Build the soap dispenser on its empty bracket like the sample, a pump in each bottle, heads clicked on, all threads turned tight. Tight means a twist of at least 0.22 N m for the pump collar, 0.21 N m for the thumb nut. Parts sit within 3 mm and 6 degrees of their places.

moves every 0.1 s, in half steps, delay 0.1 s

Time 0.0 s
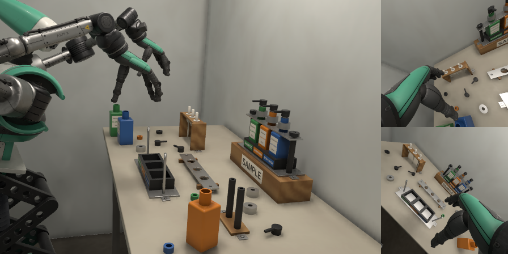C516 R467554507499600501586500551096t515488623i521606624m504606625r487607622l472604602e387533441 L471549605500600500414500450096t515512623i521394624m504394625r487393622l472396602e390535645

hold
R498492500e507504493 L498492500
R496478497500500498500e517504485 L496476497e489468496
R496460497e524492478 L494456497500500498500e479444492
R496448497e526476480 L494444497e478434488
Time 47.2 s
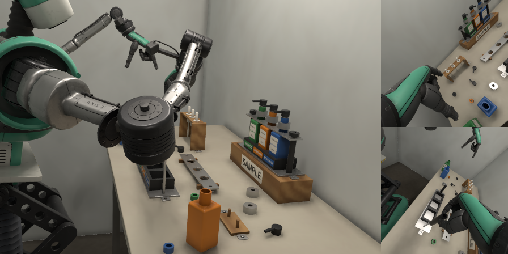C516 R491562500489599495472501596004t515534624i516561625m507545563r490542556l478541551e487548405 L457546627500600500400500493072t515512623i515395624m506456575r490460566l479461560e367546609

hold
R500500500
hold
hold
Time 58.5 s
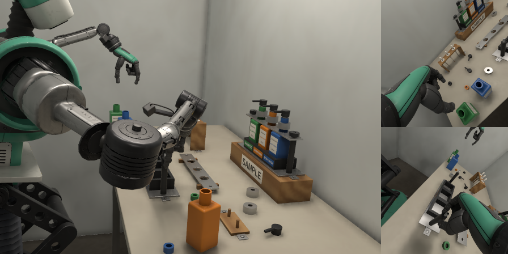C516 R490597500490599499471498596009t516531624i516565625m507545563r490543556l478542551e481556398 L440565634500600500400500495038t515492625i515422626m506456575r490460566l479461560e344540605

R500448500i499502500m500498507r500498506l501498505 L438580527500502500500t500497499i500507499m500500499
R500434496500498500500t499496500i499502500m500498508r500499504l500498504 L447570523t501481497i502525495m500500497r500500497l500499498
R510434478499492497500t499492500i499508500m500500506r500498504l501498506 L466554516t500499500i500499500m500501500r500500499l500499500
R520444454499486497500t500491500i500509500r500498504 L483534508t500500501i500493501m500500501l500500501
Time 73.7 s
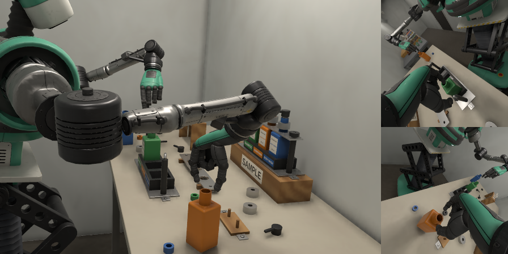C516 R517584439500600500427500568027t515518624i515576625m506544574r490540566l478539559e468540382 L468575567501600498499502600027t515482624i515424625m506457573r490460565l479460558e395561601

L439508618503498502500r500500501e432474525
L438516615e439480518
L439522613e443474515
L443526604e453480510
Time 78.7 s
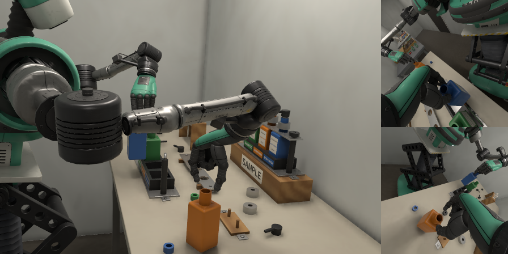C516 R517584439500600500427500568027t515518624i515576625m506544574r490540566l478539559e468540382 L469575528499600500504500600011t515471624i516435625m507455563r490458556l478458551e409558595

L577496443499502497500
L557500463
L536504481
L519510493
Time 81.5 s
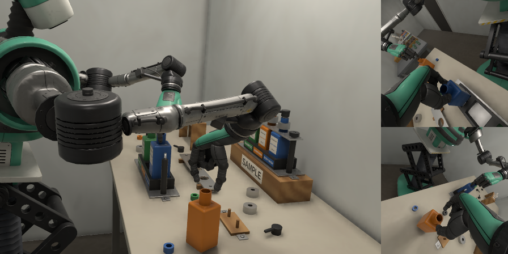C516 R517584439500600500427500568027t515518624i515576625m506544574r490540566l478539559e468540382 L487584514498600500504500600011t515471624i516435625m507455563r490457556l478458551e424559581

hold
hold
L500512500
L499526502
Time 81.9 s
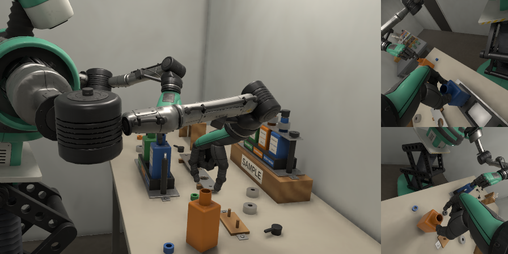C516 R517584439500600500427500568027t515518624i515576625m506544574r490540566l478539559e468540382 L487584514498600500504500600011t515471624i516435625m507455563r490457556l478458551e424559581

L499532502
L500528500
L500516500
hold
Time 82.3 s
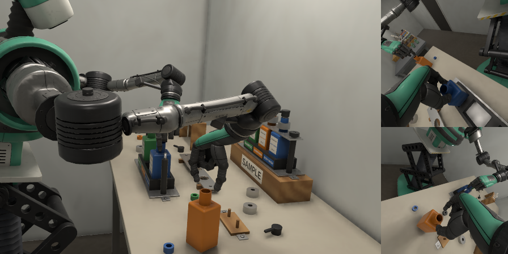C516 R517584439500600500427500568027t515518624i515576625m506544574r490540566l478539559e468540382 L487591514498600500504500600011t516471624i516435625m507455563r490457556l478458551e423562581

hold
R497516501 Lt501495499i501506499
R496532502t500502500i500498500 Lt501500500i500501500
R496540502t500508500i500492500 Lt500501500i500499500
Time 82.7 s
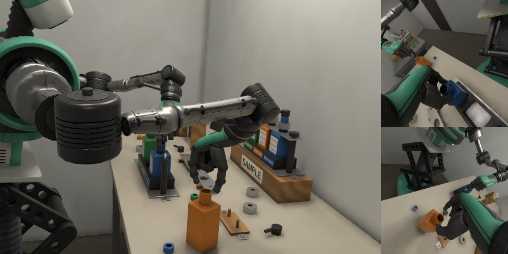C516 R517586439500600500427500568027t515518624i515576625m506544574r490540566l478539559e468540382 L487591514498600500504500600012t516472624i516434625m507455563r490457556l478458551e423562581

R499538502t500511500i500488500 L500500500500502500500t500502500i500498500
R500524500t500511500i500489500 Lt500502500i500498500
Rt500501500i500498500 Lt500503500i500497500
Rt500505499i501494498m500500498r500500498l501500499 Lt500504500i500497500m500500501r500500501l500500501
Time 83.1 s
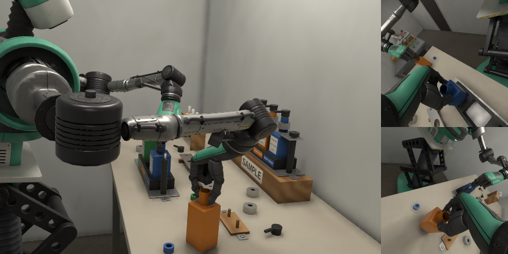C516 R517593440500600500427500568013t515527624i515567626m507544574r490540566l478539559e468541382 L487591514498600500504500600015t515474624i515432625m507455563r490457556l478458551e423562581

Rt501509498i502489497m500500497r500500497l501500497 Lt500504500i500497500m500501505r500501504l500502503
Rt501511497m500500497 Li500498500m500502507r500503505l500501503
Rt501512497i501489497m500500497r500500497l501500497 Lt500502500i500498500m500501507r500502506l501502505
Rt501512497m500500497r500500497l501500498 Lm500500506r500501503l500500503
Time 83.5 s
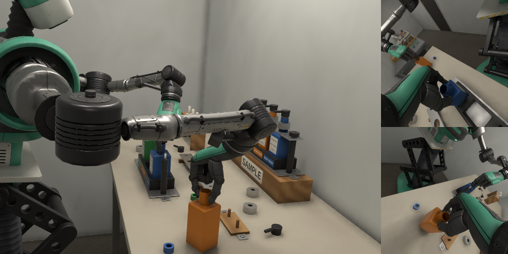C516 R517593440500600500427500568011t516528624i516565625m507544571r490540563l479539557e468541382 L487591514498600500504500600020t515478624i515428625m507457568r490459560l478459554e423562581

Rm500500497l501500498 Lm500499504r500500502l500500503
Rm500500497r500500497l500500498 Lm500499503r500500502l500500502
hold
Rm500500497r500500497l500500498 Lr500500502
Lr500500502l500500501
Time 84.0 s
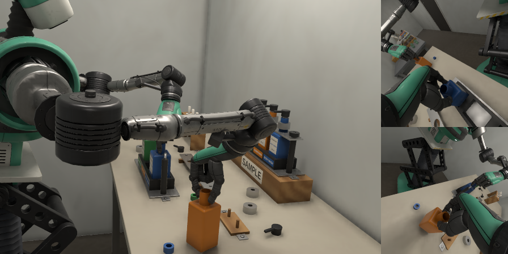C516 R517593440500600500427500568011t516528624i515565625m507544567r491540559l479539554e468541382 L487591514498600500504500600022t515479624i515427625m507456574r490460564l478460558e423562581

Rm500500497r499501498l500501498
R497498501
Ll501501501
Ri502489497m500501499r500501499l500501499
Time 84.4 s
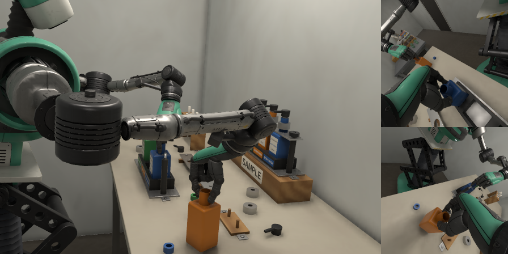C516 R516592440500600500427500568011t516528624i515565625m507544564r490541557l479540552e468541382 L487591514498600500504500600022t515479624i515427625m507456574r490460566l478460559e423562581

hold
hold
R499488502500496500500r500502499l500501500 L500486500e500488507
R497480505500490500500 L499470502501498498500
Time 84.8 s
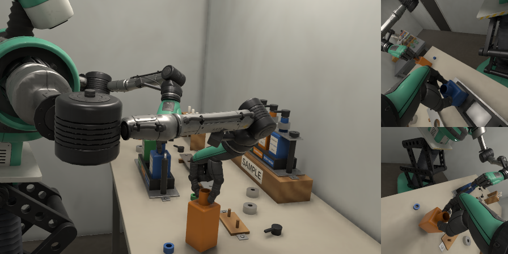C516 R516592440500600500427500568012t516528624i516565625m507545563r490541556l478541551e468541382 L487591514498600500504500600022t515479624i515427625m507456574r490460566l479461560e423562581

R484476518500476500500 L496450509501492498500
R472476532500460500500e521514519 L492438523500482500500t500504500i500497500
R461480546500448500500 L485440550498470499500i500496500
R454486553500442500500 L476450578500462500500
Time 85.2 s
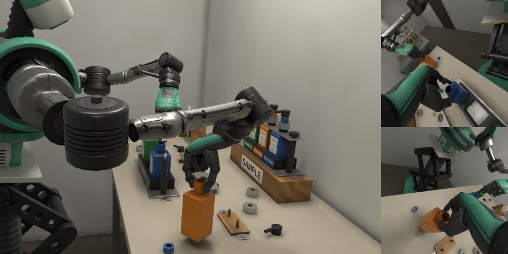C516 R512587444500600500414500550012t516528624i516565625m507545563r490543556l478542551e471543384 L486580518499600500495500600024t515480624i515426625m507456574r490460566l479461560e422558584

R449492557500440500500 L470462595500458500500
R449494560500442500500 L468470601500458500500
R448498559499442502500e538524548 L469476604500458500500
R449500557499442502500e538502548 L468480605500458500500
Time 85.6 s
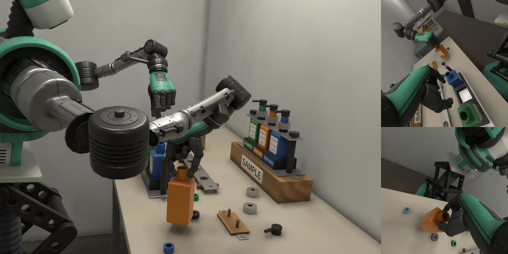C516 R502586457501600500400501509012t516528624i516565625m507545563r490543556l478542551e478549392 L480572538500600500465500594027t515482624i515423625m507456574r490460566l479461560e408556597

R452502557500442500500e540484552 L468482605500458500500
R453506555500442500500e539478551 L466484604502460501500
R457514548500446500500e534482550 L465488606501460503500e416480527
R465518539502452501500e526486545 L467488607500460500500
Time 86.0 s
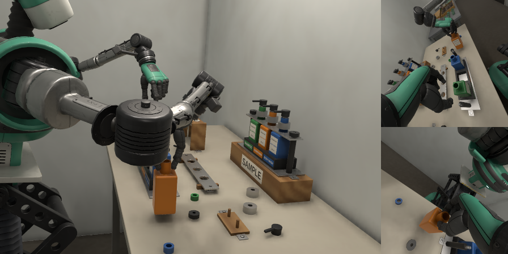C516 R491587468501600500406501466012t516528624i516565625m507545563r490543556l478542551e486547402 L473569561500600500438500579028t515482624i515423625m507456574r490460566l479461560e389553605

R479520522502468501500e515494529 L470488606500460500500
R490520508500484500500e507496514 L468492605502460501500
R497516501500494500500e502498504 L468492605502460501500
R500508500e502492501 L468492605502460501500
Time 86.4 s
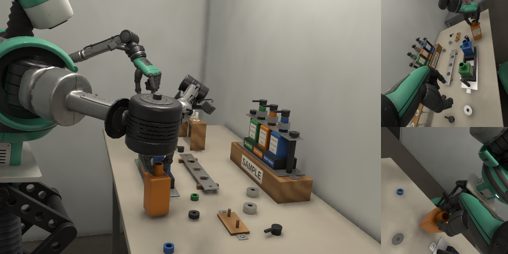C516 R487592473501600500415500447012t516528624i516565625m507545563r490543556l478542551e490546409 L466567584500600499418500557028t515482624i515423625m507456574r490460566l479461560e372549609

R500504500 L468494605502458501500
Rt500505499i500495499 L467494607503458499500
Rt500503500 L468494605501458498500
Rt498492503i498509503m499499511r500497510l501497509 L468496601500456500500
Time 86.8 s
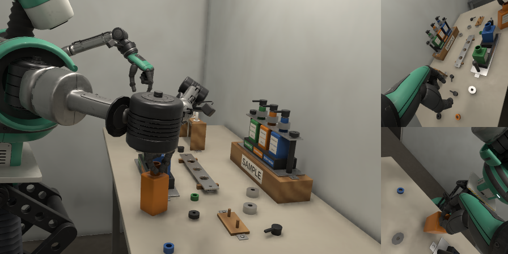C516 R487593473501600500415501447000t517539621i517554622m507545563r490543556l478542551e490545409 L459565607500600500404500529028t515482624i515423625m507456574r490460566l479461560e359545609

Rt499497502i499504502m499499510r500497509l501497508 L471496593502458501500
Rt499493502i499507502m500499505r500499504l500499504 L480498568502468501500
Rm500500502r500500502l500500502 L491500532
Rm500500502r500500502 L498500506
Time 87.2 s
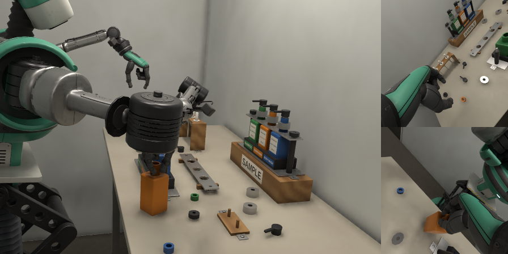C516 R487593473501600500415501447003t515534624i516560625m506544571r490541563l478539558e490545409 L454565624500600499400500503028t515482624i515423625m507456574r490460566l479461560e353542608

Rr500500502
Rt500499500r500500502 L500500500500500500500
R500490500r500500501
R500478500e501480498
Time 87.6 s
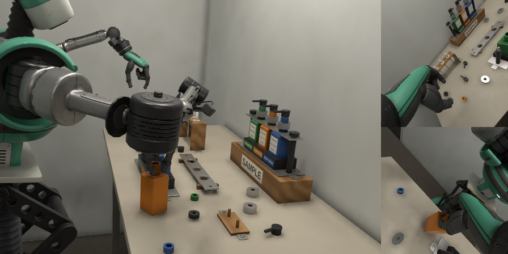C516 R487593472500600500415501447006t515532624i516562625m506544574r490540566l479539559e490545409 L454565624500600499400500503028t515482624i515423625m507456574r490460566l479461560e352542608

R499460502500508500500e500472496
R499448502500520500500t500498500i499503500e498474492
R496450502500540500500t500492500i499508500
R497462505500564500500t500487500i500513500
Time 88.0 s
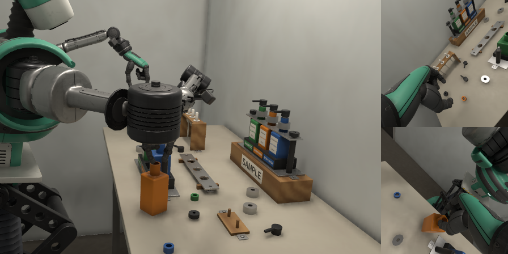C516 R487584473501600500410501456008t515530624i515563625m506544574r490540566l479539559e490540408 L454565624500600499400500503028t515482624i515423625m507456574r490460566l479461560e353542608

R495476508502578501500t500488500i500512500
R495488508502582501500
R492496509502582501500
R494504510502584501500
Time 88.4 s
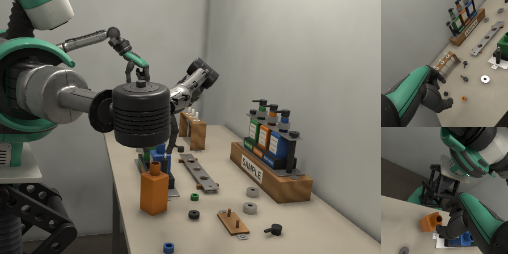C516 R486579475501600500401501511027t515518624i515576625m506544574r490540566l479539559e485539400 L454565624500600499400500503028t515482624i515423625m507456574r490460566l479461560e353542608

R495512508502578501500
R494518506502568501500
R495518504501548498500
R499516502501530498500
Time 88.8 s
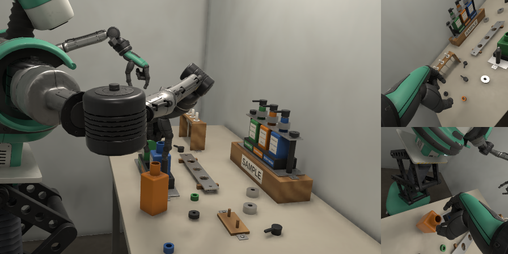C516 R485582476500600500422500563028t515517624i515577625m506544574r490540566l479539559e475539388 L454565624500600499400500503028t515482624i515423625m507456574r490460566l479461560e353542608

R500512500502516501500
hold
R500500500500500500500
hold
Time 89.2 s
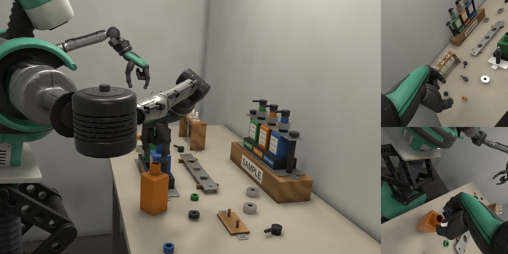C516 R485584477500600500427500569028t515517624i515577625m506544574r490540566l479539559e473539386 L454565624500600499400500503028t515482624i515423625m507456574r490460566l479461560e353542608

hold
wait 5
R500502500
hold
hold
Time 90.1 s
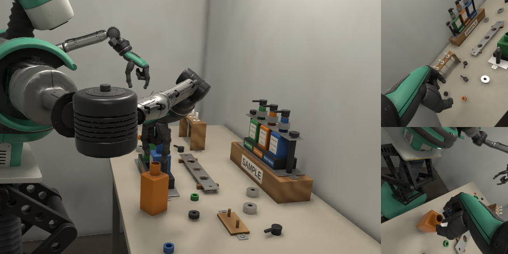C516 R485584477500600500427500568028t515517624i515577625m506544574r490540566l479539559e474539386 L454565624500600499400500503028t515482624i515423625m507456574r490460566l479461560e353542608

hold
R498516499
R497532498t500503500i500498500
R498540496t500509500i500493500
R501536498t500512500i500489500
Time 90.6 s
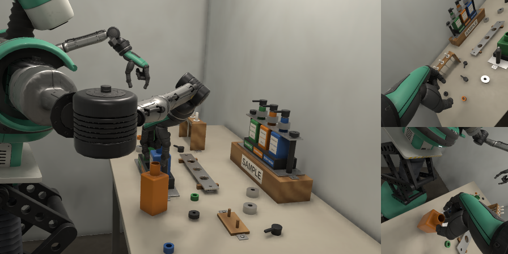C516 R485588476500600500427500568027t515518624i515576625m506544574r490540566l479539559e473540386 L454565624500600499400500503028t515482624i515423625m507456574r490460566l479461560e353542608

R500522500t500511500i500489500
Rt500501500i500499500
Rt501504499i501495499m500500499r500500498l500500499
R500500500t501509497i501491497m500500497r500500497l501500497
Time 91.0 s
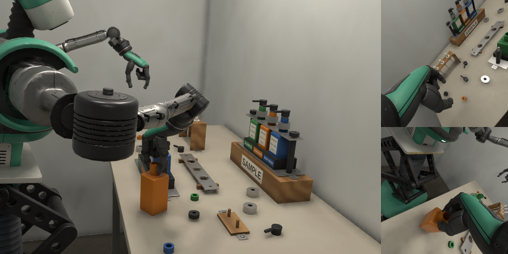C516 R485593476500600500427500568013t515527624i515568625m506544574r490540566l479539559e473541386 L454565624500600499400500503028t515482624i515423625m507456574r490460566l479461560e353542608

Rt501511497i501489497
Rt501511497i501489497m500500497r500500497l501501497
Rm500500497r500500497l501501497
Rm500500497
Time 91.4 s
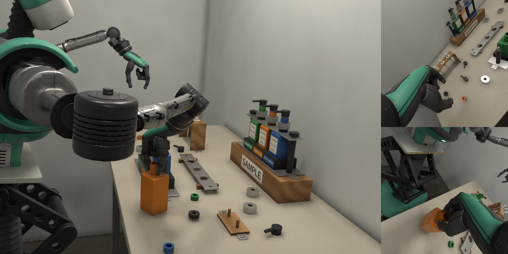C516 R485593476500600500427500568010t515529624i515565624m506544570r490540562l479539556e473541386 L454565624500600499400500503028t515482624i515423625m507456574r490460566l479461560e353542608

Rm500500497r500500497l500500498
Rm500500497l500500498
R500496500
R496486502500498500500m500500497r500501498l500501498
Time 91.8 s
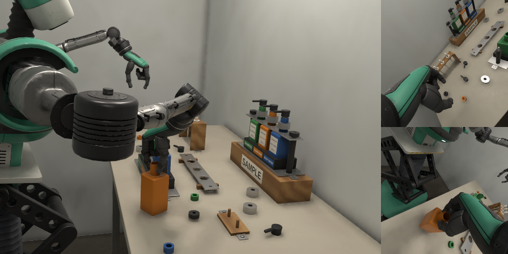C516 R485593476500600500427500568010t515529624i515565624m506544566r490540559l479540553e473541386 L454565624500600499400500503028t515482624i515423625m507456574r490460566l479461560e353542608

R490474505500492500500e507492507
R471460519500482500500e518488516
R452446538500474500500t500510498m500501498r499501499l500501499
R438440555500468500500
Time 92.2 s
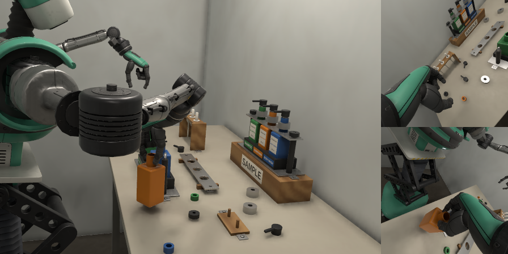C516 R481586479500600500421500561010t515529624i515565624m506544564r491541557l479541552e475539388 L454565624500600499400500503028t515482624i515423625m507456574r490460566l479461560e352542608

R436438566500464500500
R446440577500460500500t501512497r500501499
R456442583500458500500e565480618 L500498500
R470446590500458500500e555478628
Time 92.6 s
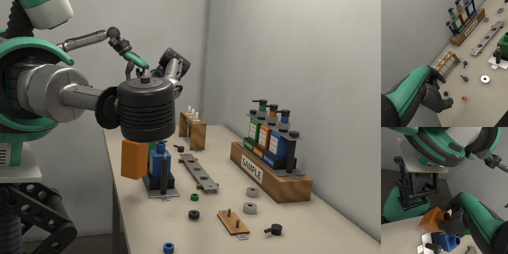C516 R468573494501600500407500537011t515529624i515565625m506545563r490542556l478542551e487537403 L454565624500600499400500503028t515482624i515423625m507456574r490460566l479461560e352542608

R487452594500456500500e542478634
R505462596501454503500
R522472595499454502500
R542490594500456500500
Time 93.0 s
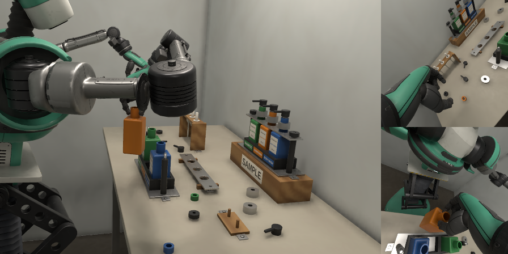C516 R467564514499600500400499505011t515529624i515565625m506545563r490542556l478542551e497533432 L454565624500600499400500503028t515482624i515423625m507456574r490460566l479461560e353542608

R555510585501458498500e488494618
R555536566501464498500
R548554547501472498500
R531554525501482498500
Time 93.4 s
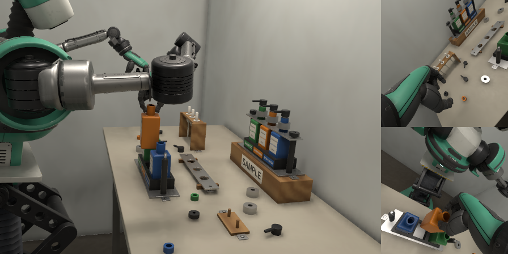C516 R478568530499600500403499477011t515529624i515565625m506545563r490542556l478542551e495533457 L454565624500600499400500503028t515482624i515423625m507456574r490460566l479461560e353542608

R515544510501490498500
R504530500
R501520498
R501514498
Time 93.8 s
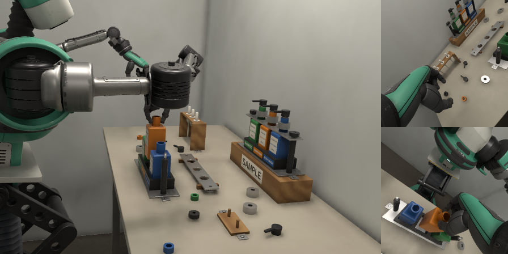C516 R481576533500600500405500470011t515529624i515565625m506545563r490542556l478542551e493537463 L454565624500600499400500503028t515482624i515423625m507456574r490460566l479461560e353542608

R500512500
R500510500
R498506499
R499504497
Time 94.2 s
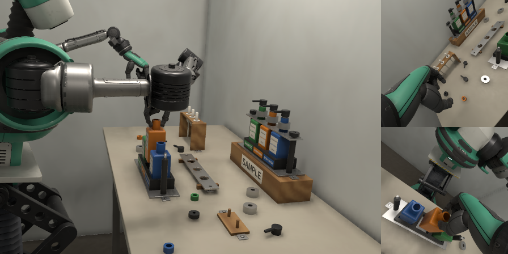C516 R481579533500600500404500470011t515529624i515565625m506545563r490542556l478542551e494538463 L454565624500600499400500503028t515482624i515423625m507456574r490460566l479461560e353542608

hold
R500500500
hold
hold
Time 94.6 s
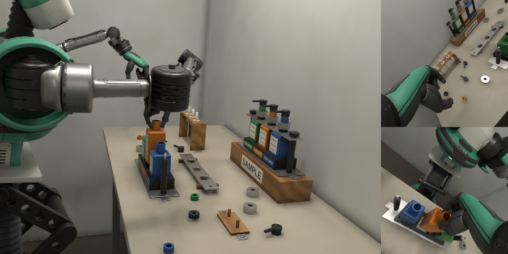C516 R481579533500600500404500470011t515529624i515565625m506545563r490542556l478542551e494538463 L454565624500600499400500503028t515482624i515423625m507456574r490460566l479461560e353542608

hold
hold
R501502498
R501506498
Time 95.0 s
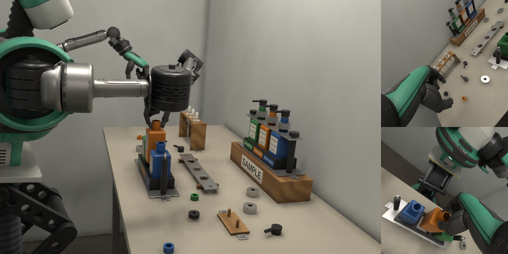C516 R481579533500600500404500470011t515529624i515565625m506545563r490542556l478542551e494538463 L454565624500600499400500503028t515482624i515423625m507456574r490460566l479461560e353542608

R501508498
R501508498501500498500e502496494
R501508498
R501506498
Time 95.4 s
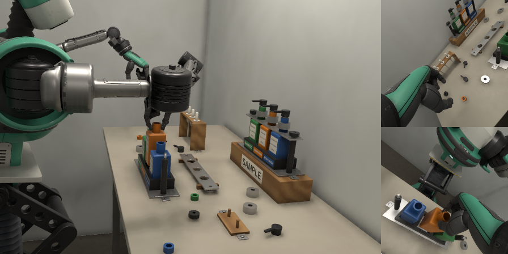C516 R481581532501600500404501470011t515529624i515565625m506545563r490542556l478542551e494539462 L454565624500600499400500503028t515482624i515423625m507456574r490460566l479461560e353542608

R501508498
R500510500
R500512500
R498514499
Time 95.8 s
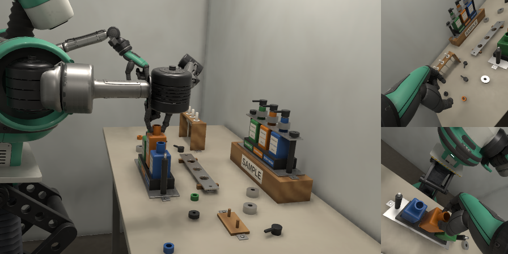C516 R481583532501600501404501471010t515529624i515565625m506545563r490542556l478542551e494539462 L454565624500600499400500503028t515482624i515423625m507456574r490460566l479461560e353542608

hold
hold
R501504498
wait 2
R501496498
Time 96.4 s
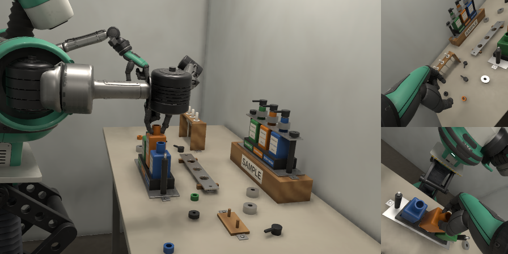C516 R481584532501600501404501471009t514530624i515564624m506545563r490542556l478542551e494540462 L454565624500600499400500503028t515482624i515423625m507456574r490460566l479461560e353542608

R501488498
R500482500
R498478499
hold
